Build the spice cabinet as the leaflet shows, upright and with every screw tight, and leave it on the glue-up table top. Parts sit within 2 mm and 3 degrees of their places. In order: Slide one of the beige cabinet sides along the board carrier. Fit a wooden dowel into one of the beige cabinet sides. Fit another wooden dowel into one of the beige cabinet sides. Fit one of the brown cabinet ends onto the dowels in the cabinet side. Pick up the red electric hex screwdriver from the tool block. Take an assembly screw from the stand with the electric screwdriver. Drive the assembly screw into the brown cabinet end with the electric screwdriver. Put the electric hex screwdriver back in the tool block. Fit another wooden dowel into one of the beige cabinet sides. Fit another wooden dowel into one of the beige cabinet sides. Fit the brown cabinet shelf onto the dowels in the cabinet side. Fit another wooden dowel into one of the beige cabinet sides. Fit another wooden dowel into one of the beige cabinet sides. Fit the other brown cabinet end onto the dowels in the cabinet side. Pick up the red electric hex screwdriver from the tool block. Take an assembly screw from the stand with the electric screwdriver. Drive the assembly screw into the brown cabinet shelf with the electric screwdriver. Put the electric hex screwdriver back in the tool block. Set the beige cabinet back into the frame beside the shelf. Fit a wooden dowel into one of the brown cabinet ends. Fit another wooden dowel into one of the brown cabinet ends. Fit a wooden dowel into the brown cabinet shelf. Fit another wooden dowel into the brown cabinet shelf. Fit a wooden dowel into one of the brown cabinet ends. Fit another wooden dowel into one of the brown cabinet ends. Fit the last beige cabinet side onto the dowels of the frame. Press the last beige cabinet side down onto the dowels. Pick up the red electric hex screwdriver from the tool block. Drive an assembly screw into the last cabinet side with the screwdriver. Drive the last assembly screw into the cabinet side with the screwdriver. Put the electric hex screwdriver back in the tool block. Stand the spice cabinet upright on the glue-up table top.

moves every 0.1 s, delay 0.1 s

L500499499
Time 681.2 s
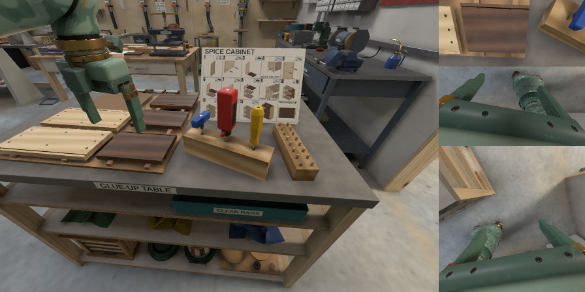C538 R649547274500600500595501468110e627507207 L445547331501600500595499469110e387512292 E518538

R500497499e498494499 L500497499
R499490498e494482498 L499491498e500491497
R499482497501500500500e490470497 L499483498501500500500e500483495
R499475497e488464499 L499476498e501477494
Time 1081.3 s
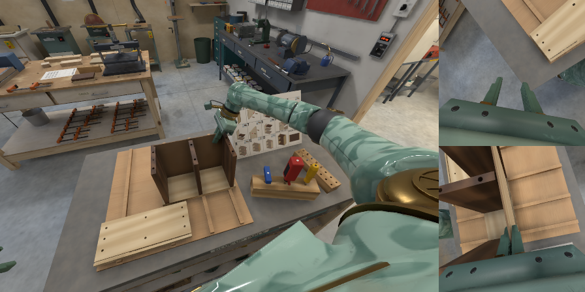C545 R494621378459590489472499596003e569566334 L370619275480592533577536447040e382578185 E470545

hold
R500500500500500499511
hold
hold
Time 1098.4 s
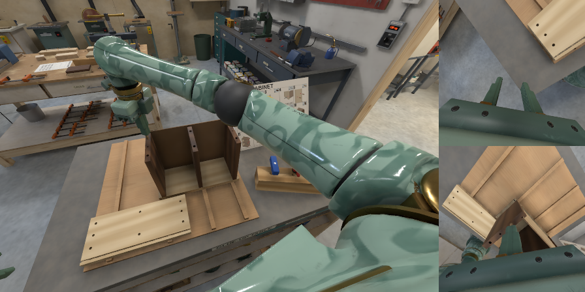C545 R442587352499600500523500597000e510544327 L372619272480592533577536448040e376565182 E470545

R501514500
R500519500
R501521500
R501522500
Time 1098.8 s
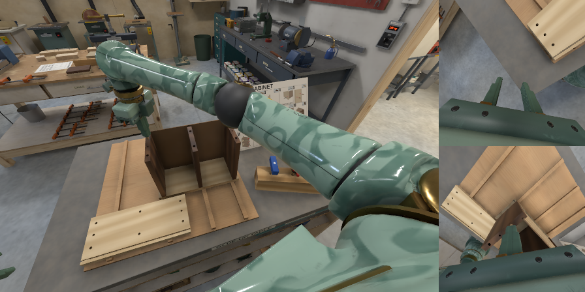C545 R442589352499600501523499597000e510546327 L372619272479592533577536448040e376565182 E470545

R501522500
R501521500499500498500
hold
hold
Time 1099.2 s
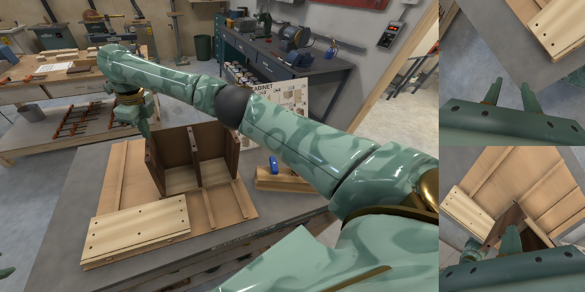C545 R442590353499600502523499597000e510546328 L372619272479592533577536448040e376565183 E470545

R501512501
R503505501
R512496503
R524488505
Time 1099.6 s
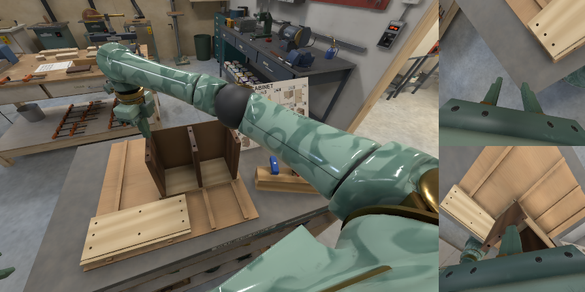C545 R443589352500600501523499597000e510546327 L372619272480592533577536448040e376565182 E470545

R540487506
R552493507500500500518
R557498508
R557499508
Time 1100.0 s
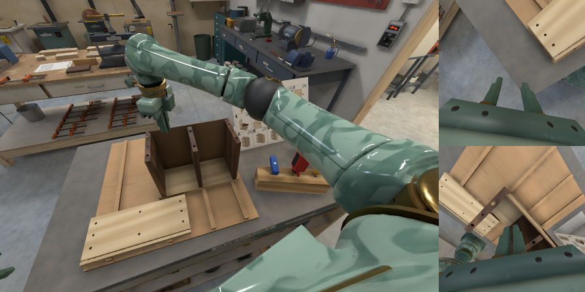C545 R463586355500600501523499597018e532547337 L372619272480592533577536448040e376565182 E470545

R557499508
R557500508499500499500
R558499508
R558499508e552504497
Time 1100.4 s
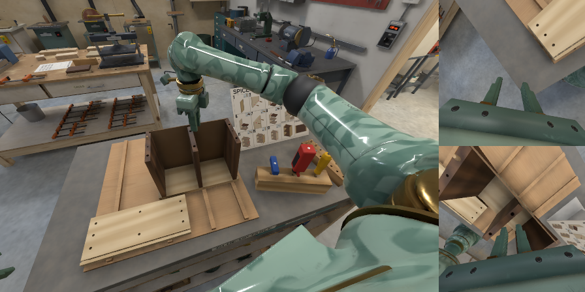C545 R487586359500600501524499597018e556547339 L372619272480592533577536448040e376565182 E470545

R557499508
R557501509499500499500
R557502509
R557504508
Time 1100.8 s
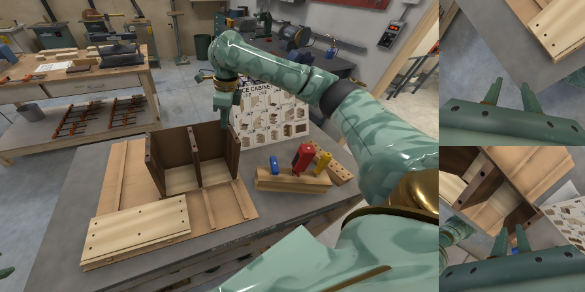C545 R511586363500600500523500597018e576549335 L372619272480592533577536448040e376565182 E470545

R557506508
R556509508
R555513508
R554516508
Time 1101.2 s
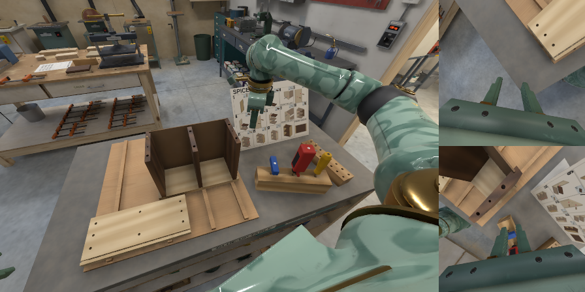C545 R534590366500600500524500597018e594549327 L372619272480592533577536448040e376565182 E470545

R553518507
R552520507500500499500
R551523507
R550524507
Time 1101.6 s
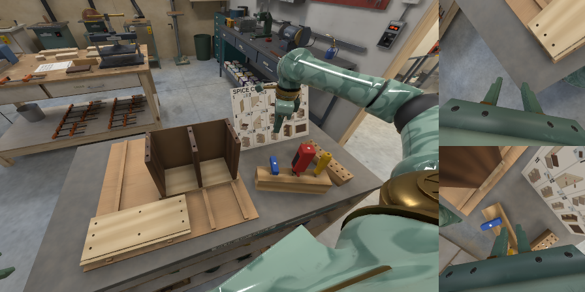C545 R557600370501600499524500597018e607548317 L372619272480592533577536448040e376565182 E470545

R549525507
R550526507
R550526507
R550526507
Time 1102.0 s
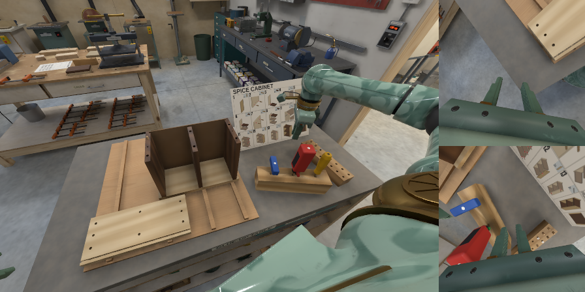C545 R578611372501600499524501597018e613545310 L372619272480592533577536448040e376565182 E470545

R549526507
R550526507
R550526507
R549526508501500499500
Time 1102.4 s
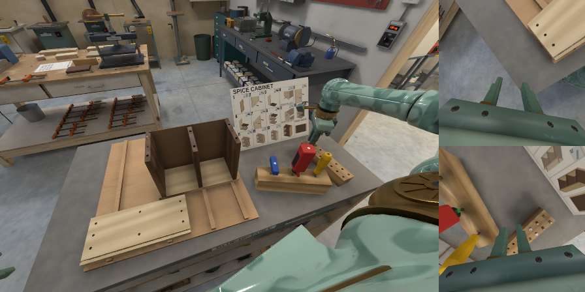C545 R597621375501600499524501597018e615544308 L372619272480592533577536448040e376565182 E470545

R548526508
R547525507
R538521506
R527515504
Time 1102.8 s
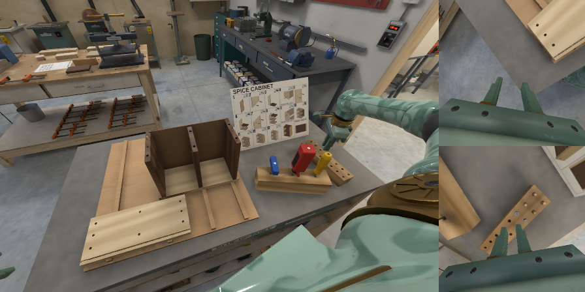C545 R619633378501600499524501597018e612551311 L372619272480592533577536448040e376565182 E470545

R514508502
hold
hold
hold
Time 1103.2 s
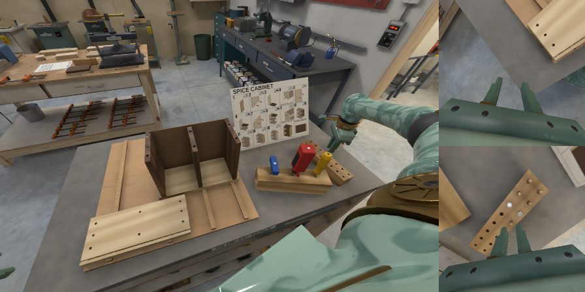C545 R622635379501600499524500597018e610553312 L372619272480592533577536448040e376565182 E470545

hold
hold
hold
R499500500
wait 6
R499507500500500501500
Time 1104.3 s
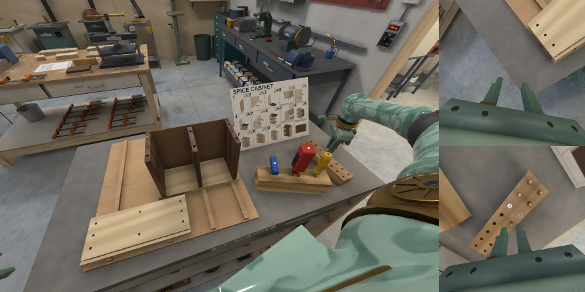C545 R622635379502600499524500597018e610553312 L372619272480592533577536448040e376565182 E470545

R499514501
R499517501500500501500
R500515501
R500508500
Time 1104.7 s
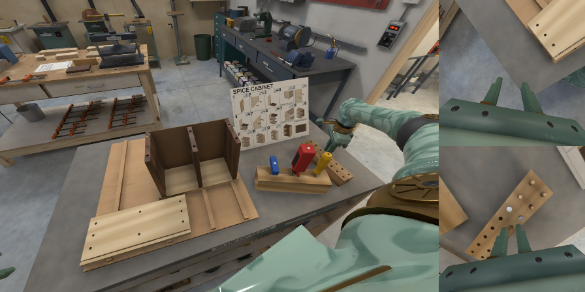C545 R622641379500600499524501597018e607558314 L372619272480592533577536448040e376565182 E470545

hold
hold
hold
R500500500500500500482
hold
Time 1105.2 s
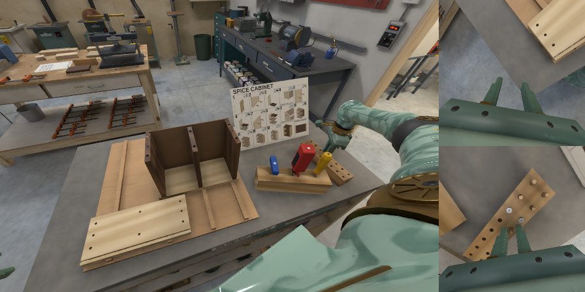C545 R621642379500600499524501597018e607558314 L372619272479592533577536448040e376565182 E470545

hold
hold
hold
hold
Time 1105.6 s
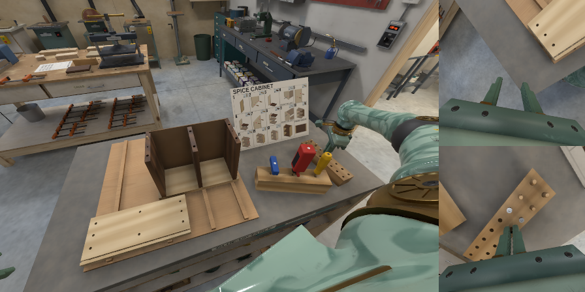C545 R621642379500600499524501597006e607558314 L372619272479592533577536448040e376565182 E470545

hold
hold
hold
hold
R500492499
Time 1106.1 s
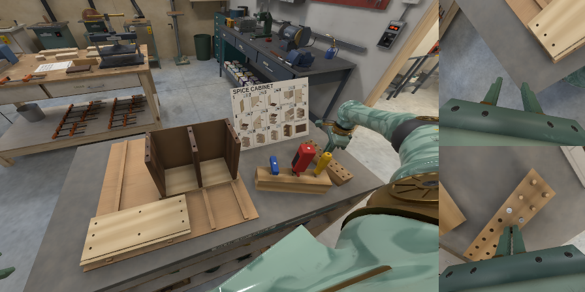C545 R621642379500600499524501597006e607558314 L372619272480592533577536448040e376565182 E470545

R500483499
R496473498
R488466497
R475464493501500500500
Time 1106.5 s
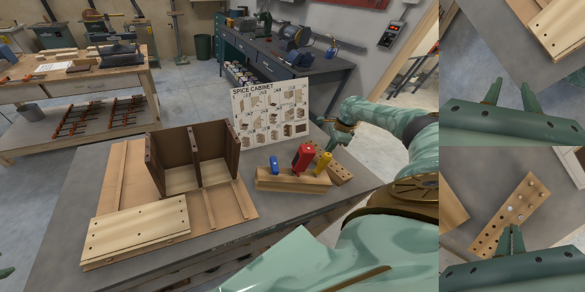C545 R620634379500600500524500597006e612551311 L372619272479592533577536448040e376565182 E470545

R463467489
R456469487500500501500
R455469487500500502500
R455469488
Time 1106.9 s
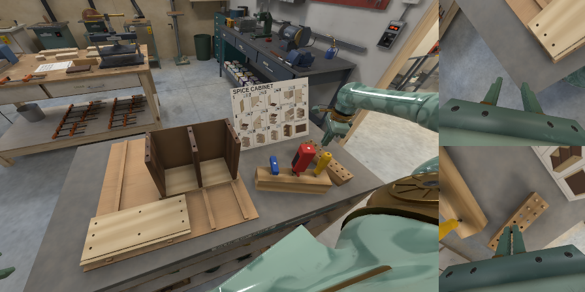C545 R605620375500600501524499597006e617540305 L372619272479592533577536448040e376565182 E470545

R455470488500500501500
R455470488
R455468488501500500500
R455469489
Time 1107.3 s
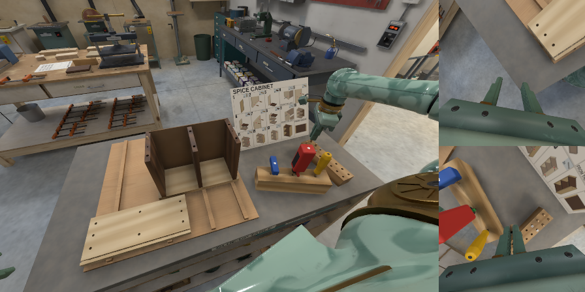C545 R588608370500600502524498597006e618538304 L372619272479592533577536448040e376565182 E470545

R455469489501500501500
R455470488
R455469488
R455470488
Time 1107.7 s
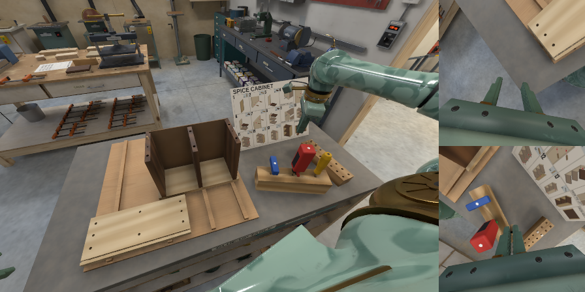C545 R567593365500600504524496597006e615541309 L372619272479592533577536448040e376565182 E470545

R455471488500500501500
R454474489
R452476488501500500500e472504527
R450479487e468500528
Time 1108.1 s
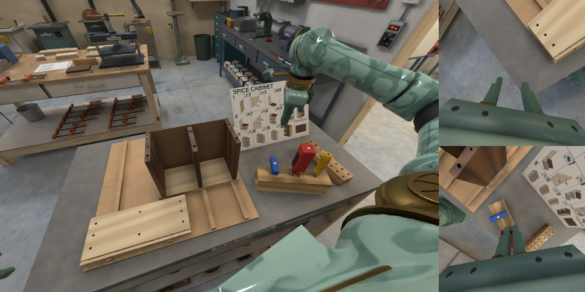C545 R548581360499600505524495597006e605546319 L372619272479592533577536448040e376565182 E470545

R449483486
R447489485499500501500
R447493486e462492523
R448497486499500501500
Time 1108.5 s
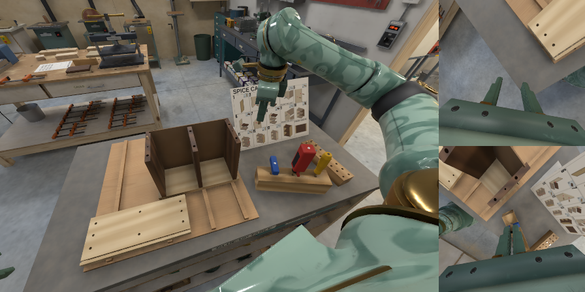C545 R526575354499600506524495597006e589544330 L372619272479592533577536448040e376565182 E470545

R448500486
R447504486499500500500
R447506486498500500500
R447508485e451505510
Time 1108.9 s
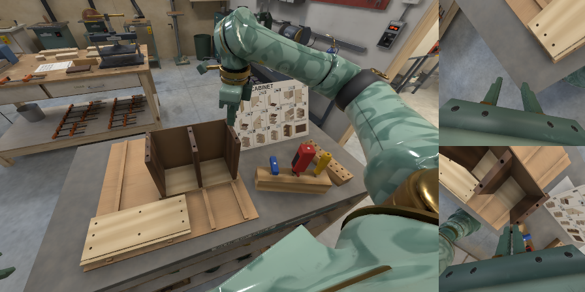C545 R503575348500600504523496597006e570543338 L372619272479592533577536448040e376565182 E470545

R447508485499500501500e451509506
R447509485499500501500
R447509486499500501500
R447509486499500501500
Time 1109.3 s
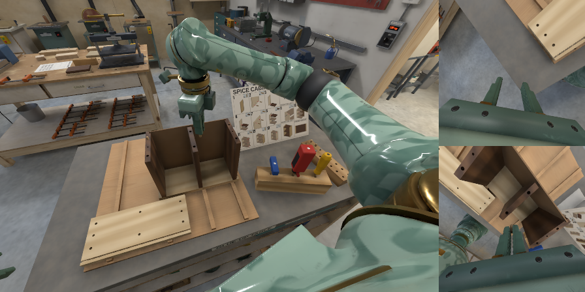C545 R481579342500600502523498597006e548545339 L372620272479592533577536448040e376565182 E470545

R447508486499500501500
R448509486499500501500e448509488
R450508486499500501500
R459507489
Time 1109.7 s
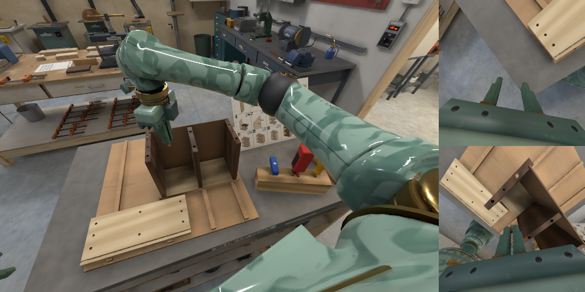C545 R461582337501600501523499597006e531546336 L372620272479592533577536448040e376565182 E470545

R470505492499500501500
R485503496
R496501499
hold
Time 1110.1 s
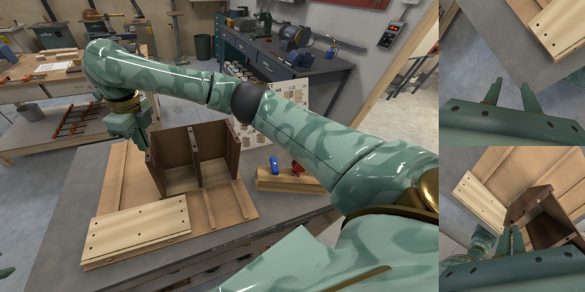C545 R447584333500600500523500597006e519547331 L372619272480592533577536448040e376565182 E470545

hold
hold
R500500500
hold
hold
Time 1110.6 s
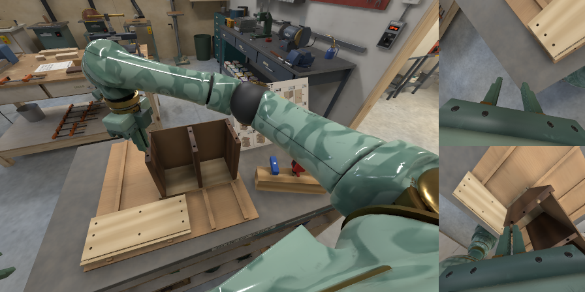C545 R447584333500600500523500597006e518547331 L372619272480592533577536448040e376565182 E470545

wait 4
R501499500
hold
hold
hold
R501501500
R500503500
R500505501501501499500
R500505501
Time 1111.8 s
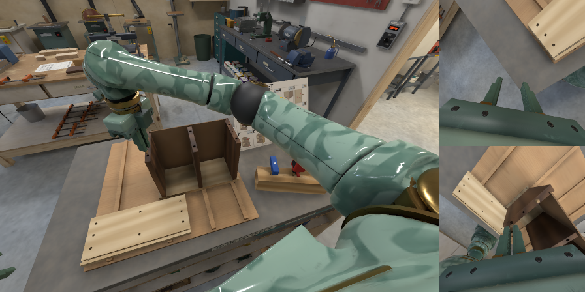C545 R447585333500600500523500597006e518548331 L372619272480592533577536448040e376565182 E470545

R500505500
R500506500
R500506500
R500505500
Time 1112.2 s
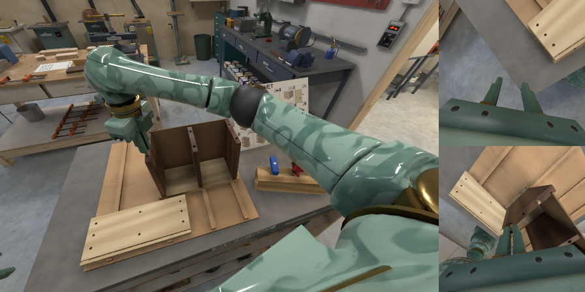C545 R447588334501600500524500597006e518549331 L372619272480592533577536448040e376565182 E470545

R500505500
R501506501
R501508501
R501509501
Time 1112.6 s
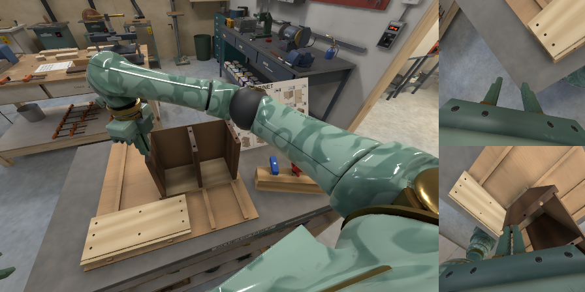C545 R447589334500600501524499597006e518550331 L372619272479592533577536448040e376565182 E470545

R501509501
hold
R500500501
R501499501
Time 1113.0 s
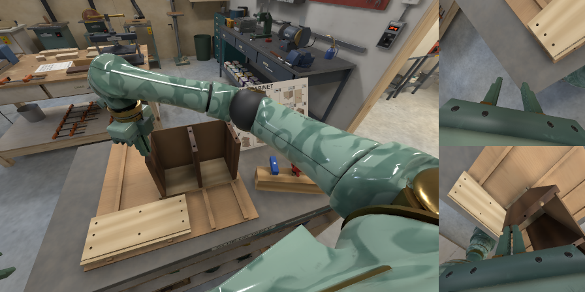C545 R447590334500600501524499597006e518551331 L372619272479592533577536448040e376565182 E470545

hold
hold
hold
hold
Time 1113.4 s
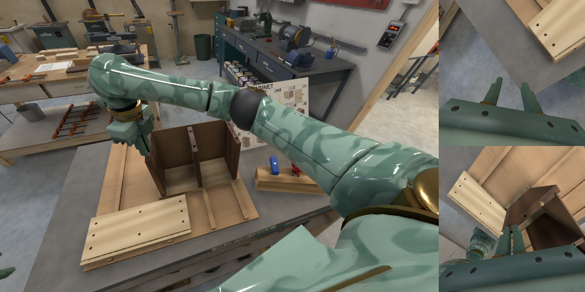C545 R447590334500600500524500597006e518551331 L372619272480592533577536448040e376565182 E470545

R501499500500500500512
hold
hold
R501500500
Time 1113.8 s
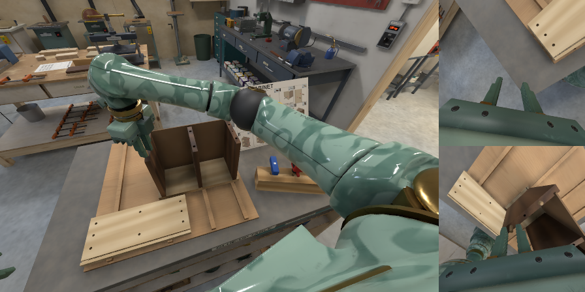C545 R447590334500600500524500597018e518551331 L372619272480592533577536448040e376565182 E470545

R501498500
R500490500
R500483499
R500487499
